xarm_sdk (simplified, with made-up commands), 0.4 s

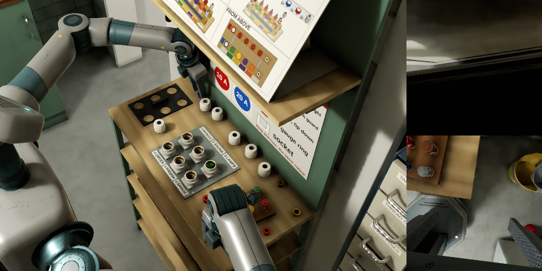R 387 -313 114, -1 0 -100, -5 -100 0, 128. L 736 273 26, 23 -1 -97, -5 -100 0, 40. Base. Camera 54 -696 1202, 37 52 -77, 81 -59 -1
right.set_servo_cartesian([386.7, -313.1, 113.9, 180.0, 0.4, -2.8])
right.set_gripper_position(850)
left.set_servo_cartesian([735.8, 273.1, 26.3, -180.0, -13.2, -3.1])
left.set_gripper_position(266)
base.move(0.0, 0.0, 0.0)

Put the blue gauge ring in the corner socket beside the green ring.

right.set_servo_cartesian([386.5, -313.3, 113.9, 180.0, 0.4, -2.7])
left.set_servo_cartesian([735.9, 273.0, 20.6, -180.0, -13.3, -3.1])
base.move(0.1, 0.1, 0.0)
